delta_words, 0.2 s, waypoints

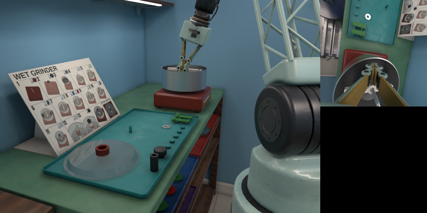R 100 226 1216, -30 95 11, -89 -32 33, 0. Base. Camera 408, 0 31 95, 100 0 0

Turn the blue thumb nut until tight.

R right 11 down 8 near 3 tipaway 0 open 1 B500500500
